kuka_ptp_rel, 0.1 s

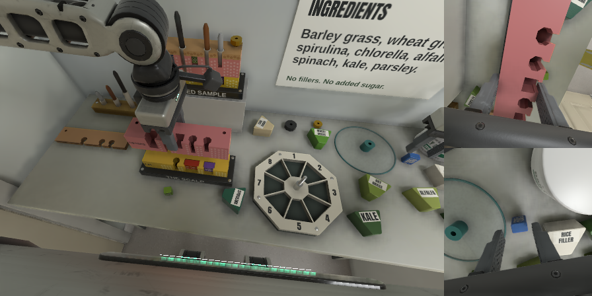R joints 98 73 -121 81 -83 67 18, 420 -492 59, 1 1 -100, -20 -98 -1, 41. L joints 100 41 -104 124 92 -80 -12, 347 126 154, 1 0 -100, -100 6 -1, 52. Torso joints 421. Base. Head 5 57. Camera 110 6 480, 54 5 -84, 9 -100 0

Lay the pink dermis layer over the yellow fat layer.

L: PTP_REL {A1 -0.22, A2 -0.02, A3 -0.14, A4 -0.06, A5 -0.29, A6 0.16, A7 0.00}
L: GRIP(41.6)
